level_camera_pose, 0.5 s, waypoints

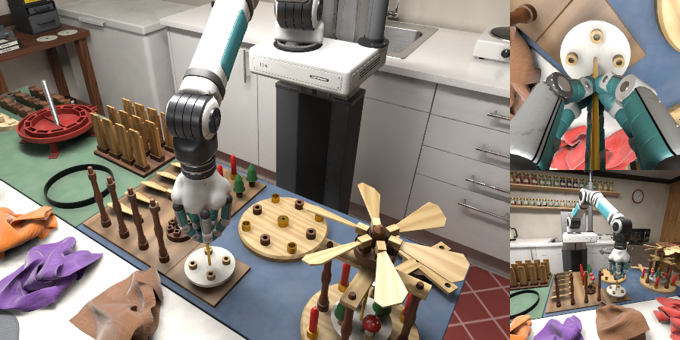R -104 551 581, 0 100 0, 75 0 -67, 1, tips 0 -10 146, 9 -3 147, 6 6 147, -4 6 146, -7 -3 146. Base. Camera 1509, -1 57 82, 100 2 0
R474638395500600500575500433001t500500500i500500500m500500500r500500500l500500500 B500500500

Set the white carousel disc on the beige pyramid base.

R479631399500600500575500433000t500507496i489503493m497493495r503496497l505502497
